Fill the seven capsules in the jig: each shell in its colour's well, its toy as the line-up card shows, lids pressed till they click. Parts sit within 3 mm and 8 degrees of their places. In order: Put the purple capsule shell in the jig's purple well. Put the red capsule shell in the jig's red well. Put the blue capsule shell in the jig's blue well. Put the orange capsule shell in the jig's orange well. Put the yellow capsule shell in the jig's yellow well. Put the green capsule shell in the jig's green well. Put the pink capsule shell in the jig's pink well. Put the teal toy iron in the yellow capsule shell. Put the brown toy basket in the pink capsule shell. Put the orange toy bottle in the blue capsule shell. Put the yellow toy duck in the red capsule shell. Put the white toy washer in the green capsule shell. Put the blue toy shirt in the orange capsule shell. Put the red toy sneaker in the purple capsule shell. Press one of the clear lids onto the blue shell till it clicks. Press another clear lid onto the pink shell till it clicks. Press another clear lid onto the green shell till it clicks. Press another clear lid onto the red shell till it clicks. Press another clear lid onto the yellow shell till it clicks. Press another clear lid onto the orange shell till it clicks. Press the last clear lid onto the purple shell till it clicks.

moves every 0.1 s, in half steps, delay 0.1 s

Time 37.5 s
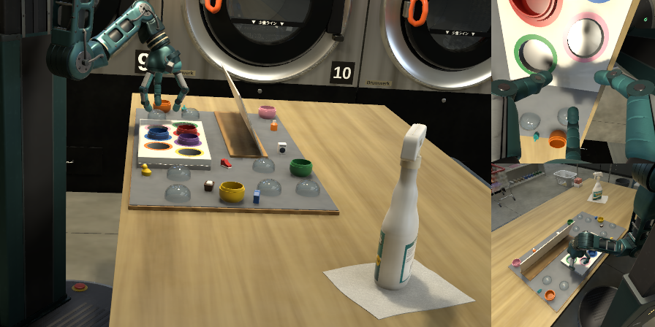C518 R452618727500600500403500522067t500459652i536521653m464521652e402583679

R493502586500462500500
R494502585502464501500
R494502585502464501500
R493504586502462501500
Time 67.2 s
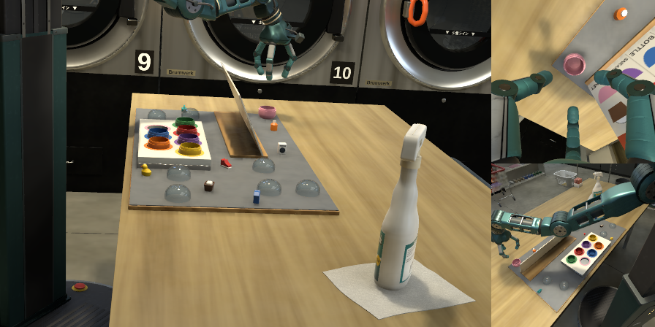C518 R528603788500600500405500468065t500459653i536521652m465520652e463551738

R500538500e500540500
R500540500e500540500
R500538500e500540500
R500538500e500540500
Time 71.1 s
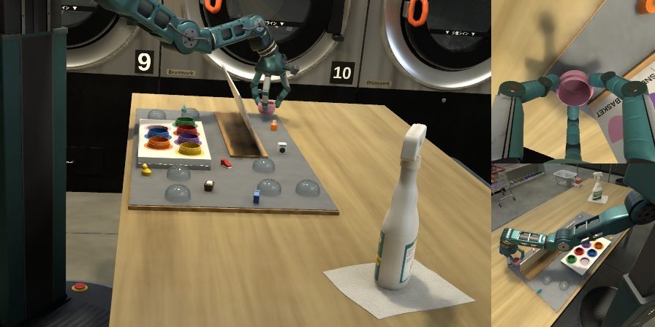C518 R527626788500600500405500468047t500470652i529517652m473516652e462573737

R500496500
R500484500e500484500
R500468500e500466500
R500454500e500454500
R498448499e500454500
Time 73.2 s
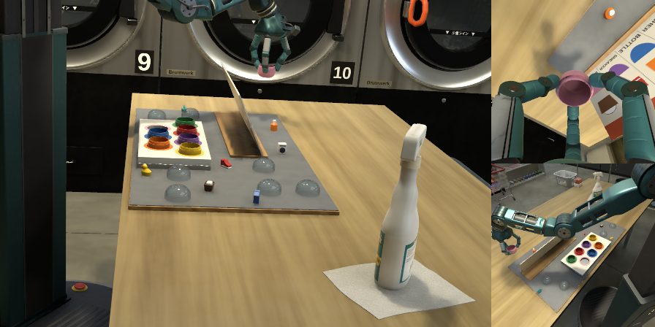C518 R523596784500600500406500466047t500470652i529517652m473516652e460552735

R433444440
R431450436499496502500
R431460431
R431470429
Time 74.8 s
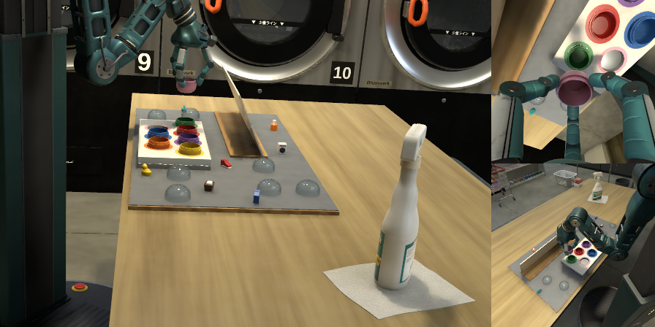C518 R468602726500600500402500479047t500470652i529517652m473516652e415588694

R448566439500516500500
R447560441500518500500
R452544451500516500500
R462528466498512499500
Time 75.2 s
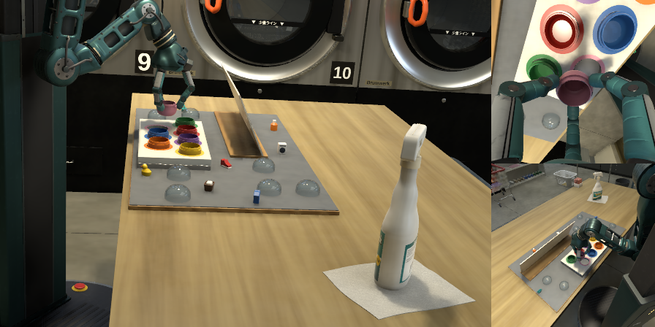C518 R458614715500600500401500489047t500470652i529517652m472516652e394587677

R480512483498506499500
R493504496
hold
hold
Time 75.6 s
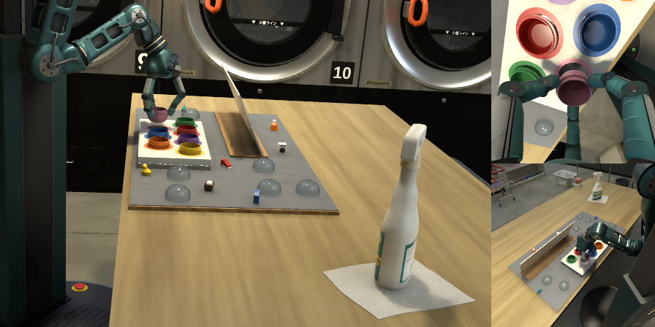C518 R452618711500600500400500495047t500470652i529516652m472516652e387585671

R501518503
R502536504
R502542504
R502538501
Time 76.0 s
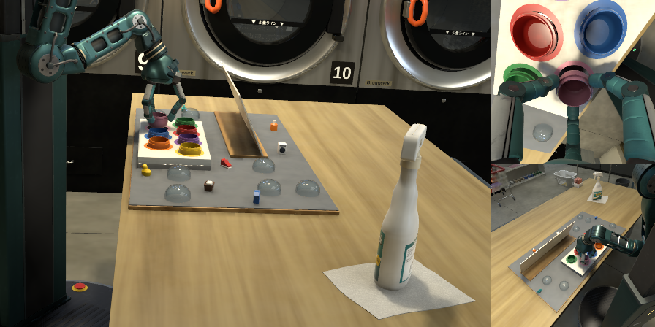C518 R453623711500600499400500495047t500470652i529516652m472516652e387584670

R500522500
hold
hold
Rt500504499i495496499m505497499
Rt500501500i499500500m501500500
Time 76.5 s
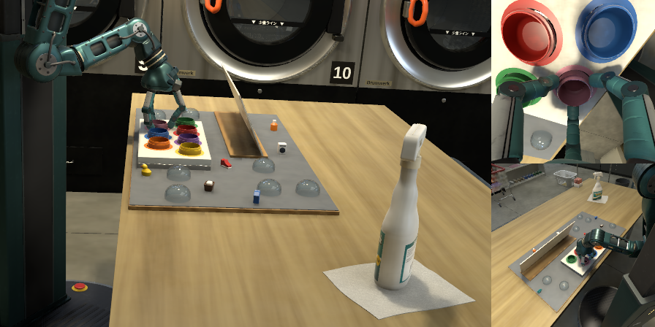C518 R453627711500600500400500495047t500470652i529516652m472516652e385584670

Rt500499500i501500500m499500500
Rt500498500i501501500m498501500
Rt500498500i502501500m498501500
Rt500497500i502501500m498501500
Rt500491500i506504500m492504500
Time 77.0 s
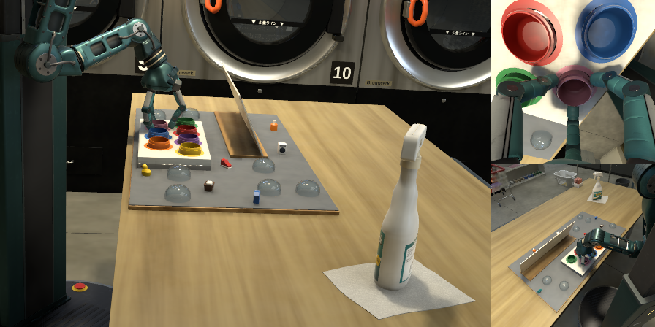C518 R453627711500600500400500495051t500468653i531518652m471517652e385584670

Rm491505500
Ri503502500m491505500
hold
R501486503m496502500
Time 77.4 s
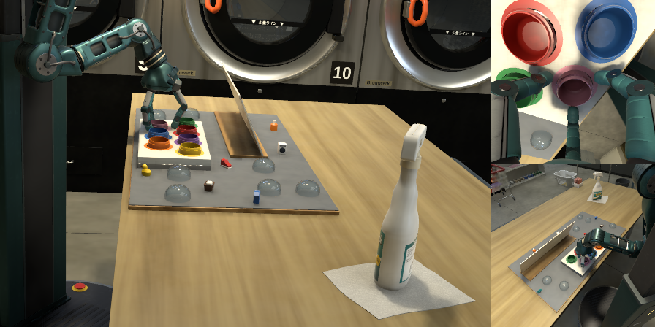C518 R453627711500600500400500495067t500459653i536521652m463521652e385584670

R501462505
R506452529500506500500m502499500
R511466572500514500500m504498500
R516482602500518500500
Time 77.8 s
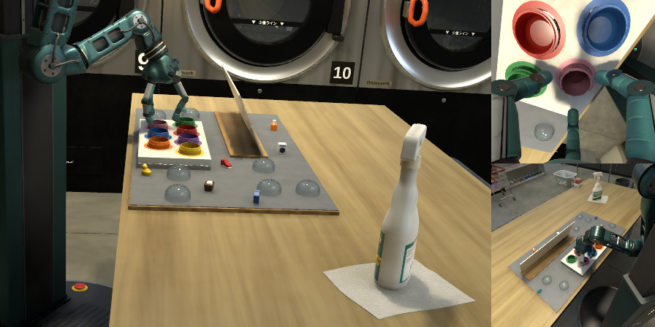C518 R453621714500600500400500497069t500459653i536521652m460523652e390585671

R517490612500518500500
R516496614502518501500
R514498613502520501500
R514500610500520500500
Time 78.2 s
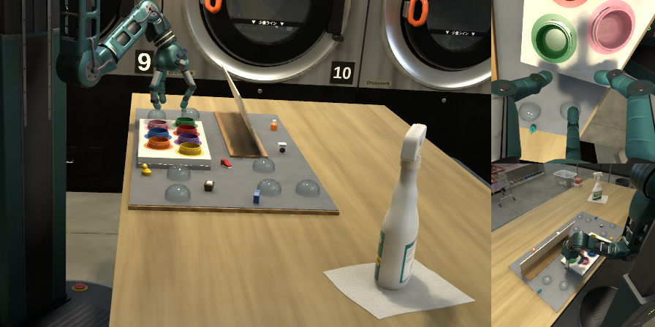C518 R457618737500600500401500510067t500459653i536521652m463521652e408589688

R516502610500518500500
R516506610500518500500
R516508610502518501500
R516512610502518501500
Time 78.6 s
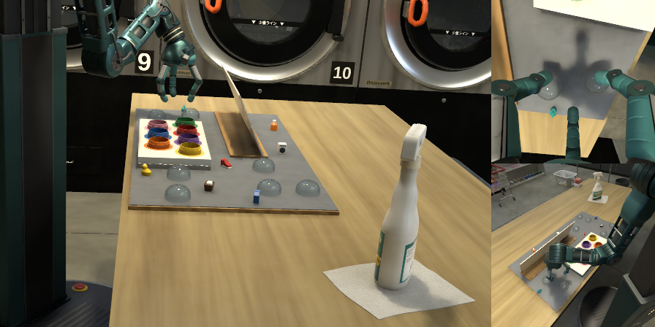C518 R460619761500600499403500524067t500459653i536521652m464521652e418586709

R515514609500518500500
R513516596500518500500
R510518573503514499500
R506516545503508499500
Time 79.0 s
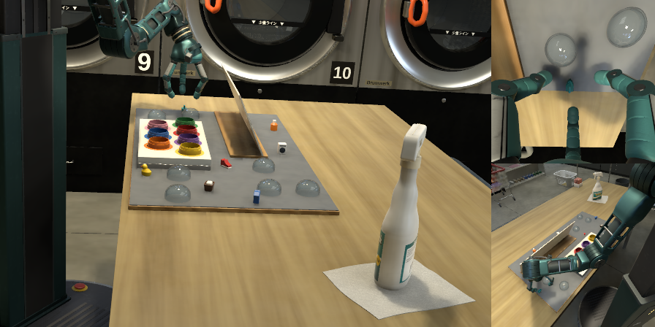C518 R463621781500600499407500536067t500459653i536521652m464521652e424576730

R503508518
hold
R499500497500500500500
hold
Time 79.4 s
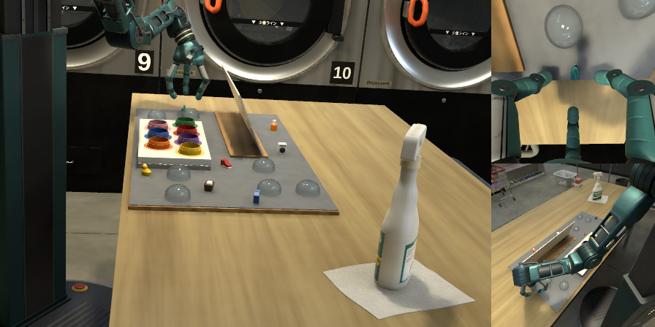C518 R465623790500600500409500541067t500459653i536521652m464521652e425572735

hold
Rt500510502i494497502
Rt500508502
Rt500510502
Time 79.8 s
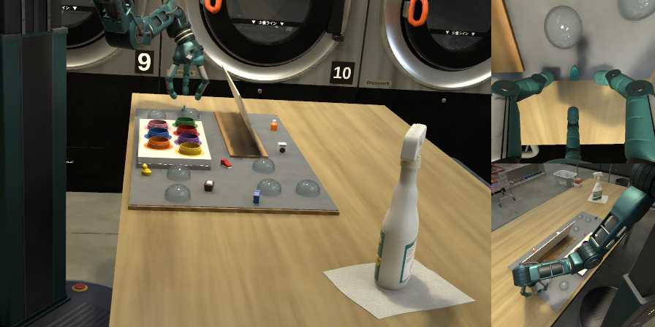C518 R464623790500600500409500541065t500461653i535520653m464521652e425572735

Rt500512500i493496501
Rt500514498i492495500
Rt500513498i492495500
Ri491495498
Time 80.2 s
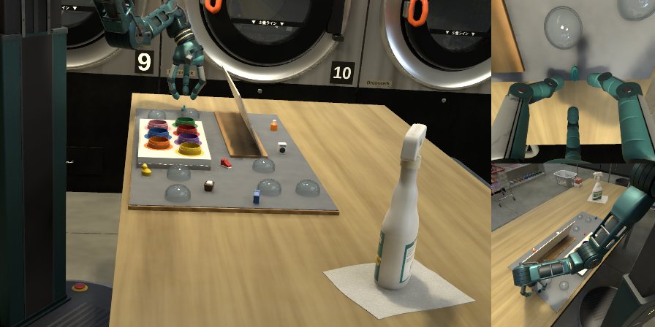C518 R464623789500600500409500541046t500478654i526515655m464521652e425573735

Ri491495498
Ri492495498
hold
hold
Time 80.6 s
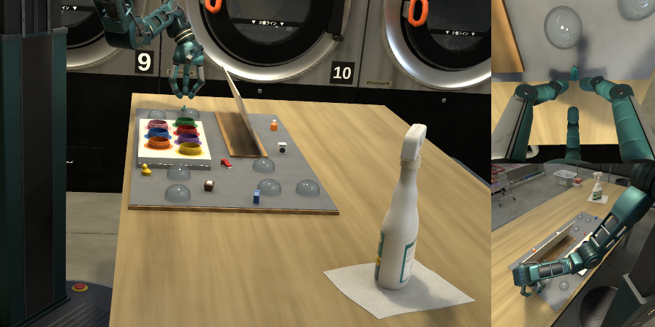C518 R464623789500600500409500541034t500484653i516509653m464521652e425573735

hold
R497516501
R495532501
R493538500
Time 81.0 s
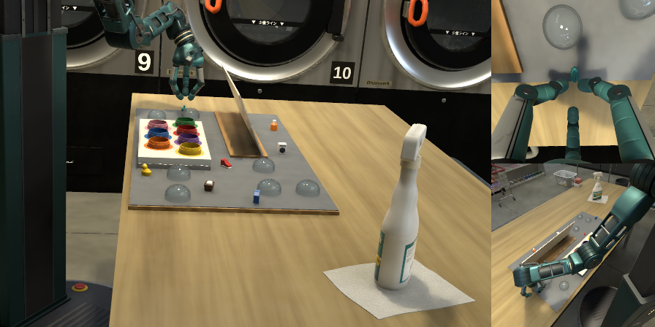C518 R464625790500600500409500541033t500484653i514508652m464521652e425573735

R497532501
R498518499
hold
R500500500
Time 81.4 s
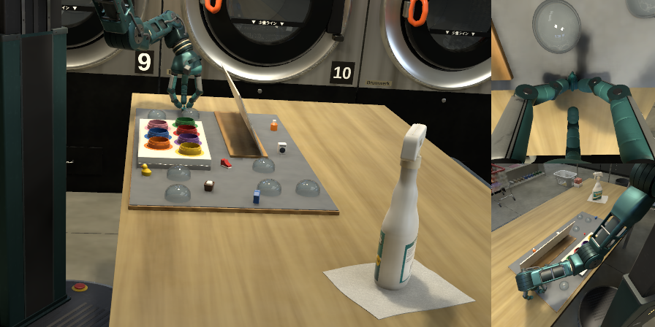C518 R463631790500600500409500541033t500484653i514508652m464521652e425573735

hold
Rt500502500i498499500
hold
Rt500502500
Rt500502500i498499500
Rt500502500
Rt500502500
Rt500502500i498499500
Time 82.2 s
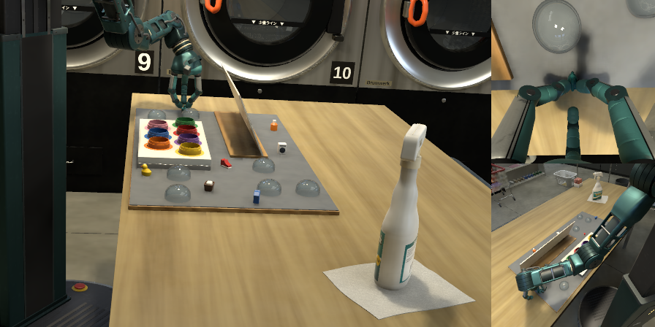C518 R463631790500600500409500541029t500487653i512507652m464521652e425573735

Rt500502500
Rt500502500
Rt500502500
Rt500503500
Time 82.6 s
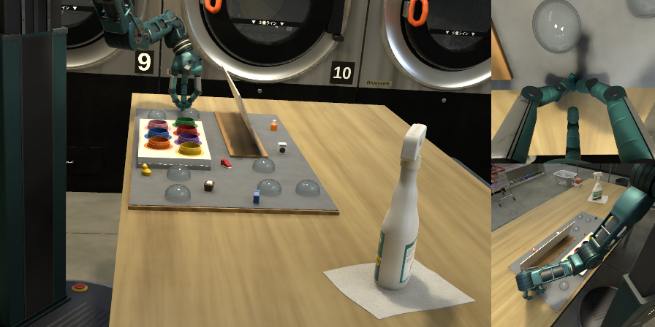C518 R463631790500600500409500541027t500489653i511507653m464521652e425573735

Ri498499500
Rt500503499
Rt500504498i498499500
hold
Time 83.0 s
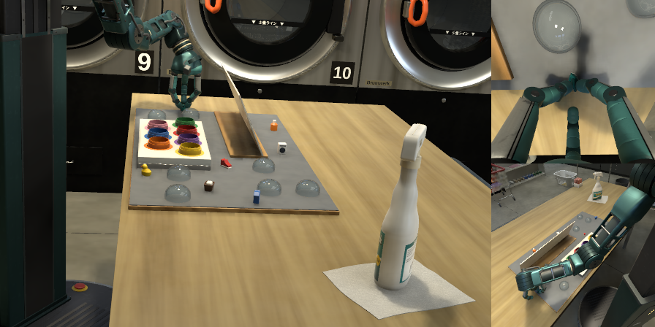C518 R464631790500600500409500541027t500490653i512507654m464521652e425573735

hold
hold
hold
hold
R500498500
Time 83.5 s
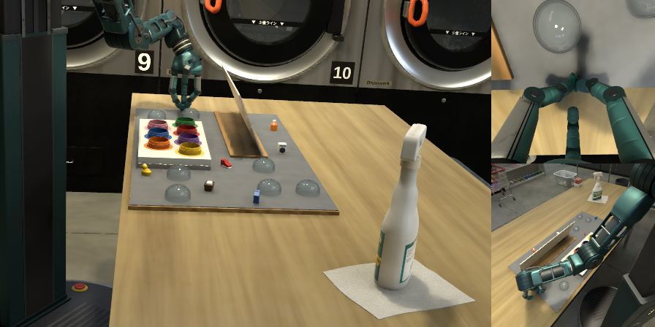C518 R464631790500600500409500541027t500491653i512507654m464521652e425573735

R500486500
R500474500
R500478500t500499500
Rt500498501
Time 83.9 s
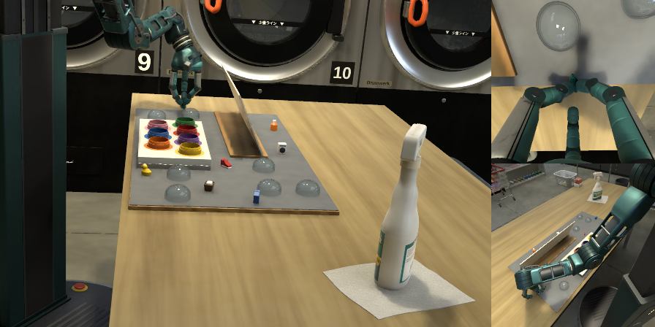C518 R464628790500600500409500541025t500493652i512507654m464521652e425573735

R500498500t500497501
Ri498499499
R501496498
R503482483500502500500t500501500
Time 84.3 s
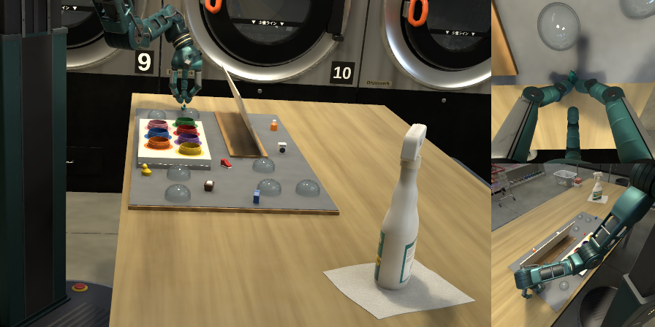C518 R463627790500600500409500541026t500490653i510506654m464521652e425573735

R507468465t500502499
R513466435500506500500
R517472408500508500500
R518480395500508500500
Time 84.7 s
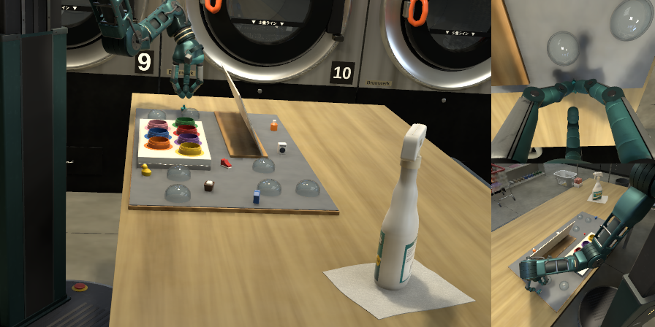C518 R465621780500600500410500544025t500491652i510506653m464521652e425576729

R518486392499508502500
R517488394499510502500
R516490395498510499500
R516490395498510499500
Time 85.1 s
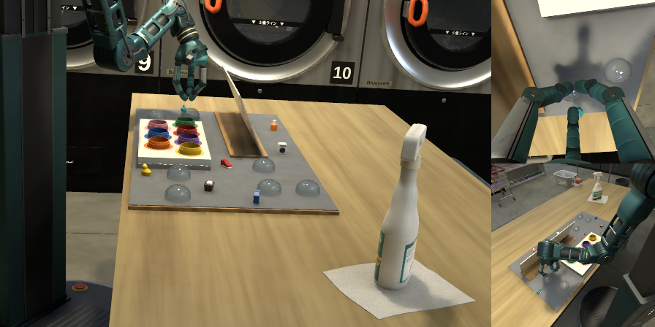C518 R469618757500600501413499550025t500492652i510506653m464521652e423583714

R514490394497510501500
R514490394497512501500
R514490394498512499500
R512490393500512500500
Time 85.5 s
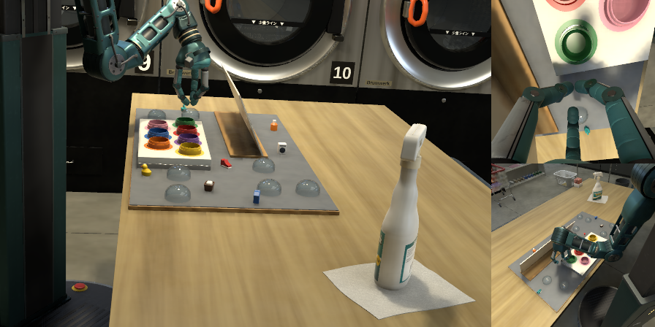C518 R472615734500600500417500557025t500492652i510506653m464521652e419587701

R510490392500512500500
R509492394498514499500
R509494394498514499500
R509496394498514499500
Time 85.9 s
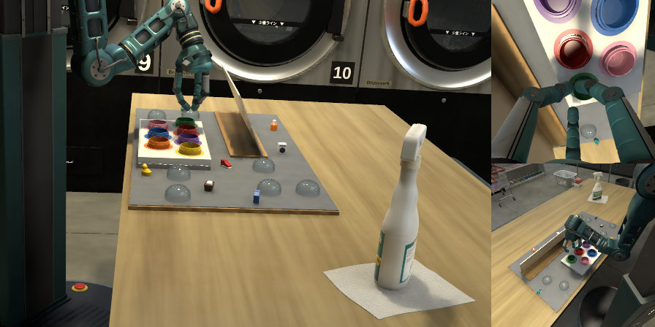C518 R474614713500600501422499563025t500492652i510506653m464521652e413589691

R509496394498514499500
R507500395497514501500
R508504393497516501500
R509508394498516499500
